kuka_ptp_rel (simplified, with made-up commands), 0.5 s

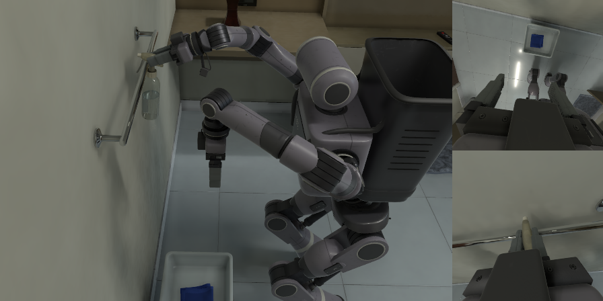R joints 127 5 -85 61 61 -76 57, 611 -23 1194, 93 2 -37, 2 -100 1, 19. L joints 152 40 -128 84 -48 103 -147, 415 292 1042, 0 0 -100, 0 -100 0, 94. Torso joints 190. Camera 403 1173 1836, -1 -77 -64, -100 -1 3

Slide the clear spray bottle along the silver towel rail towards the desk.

R: PTP_REL {A1 0.15, A2 4.23, A3 -0.59, A4 3.73, A5 0.75, A6 0.49, A7 -0.28}
R: GRIP(0.0)
